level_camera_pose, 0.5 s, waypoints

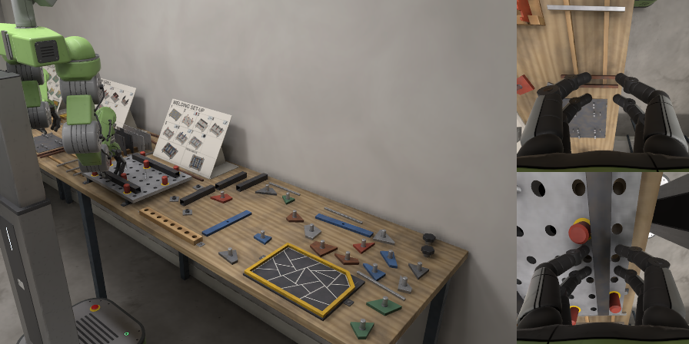R -619 812 1766, 0 100 -1, -67 -1 -74, 36, tips 19 -26 146, 18 25 146, -18 25 146, -18 -27 146. L -1005 718 2084, 0 100 0, -68 0 -74, 34, tips 19 25 146, 18 -25 147, -18 -25 147, -18 25 147. Base. Camera 873, 0 41 91, 100 0 0
R345703691500600499433499426036t500500500i500500500m500500500r500500500 L249679771500600500432500426034t500500500i500500500m500500500r500500500 B500500500

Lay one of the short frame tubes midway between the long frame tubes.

R358690692500600499420500440044t500497501i500505501m500505501r500497501 Lt500501500i500499500
